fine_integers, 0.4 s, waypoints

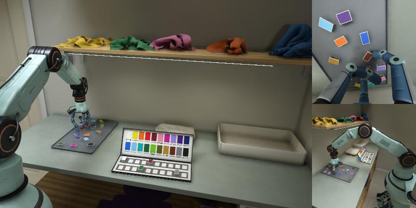R 602 82 867, -1 0 -100, 65 76 -1, 46, tips 0 28 102, 28 16 147, -28 16 147. Base. Camera -494 -592 1476, 91 20 -36, 22 -98 2
60212,8180,86737,-10881,-29334,68,4571,0,2836,10244,2829,1585,14709,-2765,1567,14679,0,0,0

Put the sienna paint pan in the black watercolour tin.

60187,8227,84280,-10908,-29467,-25,4565,0,2832,10222,2816,1586,14714,-2778,1564,14674,-3,-21,1
